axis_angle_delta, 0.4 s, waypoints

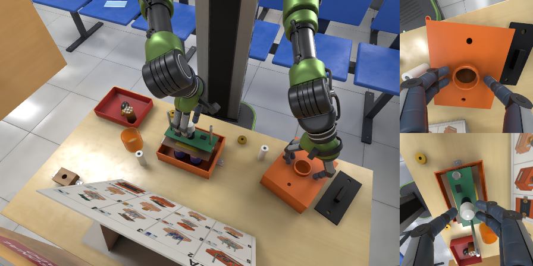R 507 34 146, 5 -2 -100, 96 -27 6, 32, tips 0 -25 146, 12 25 147, -12 24 147. L 513 362 75, 0 -1 -100, 46 89 -1, 62, tips 0 40 146, 12 -39 147, -12 -39 147. Base. Camera 888 181 693, -54 -17 -82, -28 96 -2

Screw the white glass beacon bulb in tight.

right position: 0.0 0.0 0.0; rotation: -0.02 0.04 -1.00 2.6; gripper: 1.8; thumb: 0.0 0.9 -0.2; index: 0.0 -0.8 -0.1; middle: 0.0 -0.7 -0.1
left position: 0.0 0.0 0.0; rotation: -0.11 0.19 -0.98 0.7; gripper: 6.2; index: 0.0 0.0 -0.1; middle: 0.0 0.0 0.0
base: 0.0 0.0 0.0
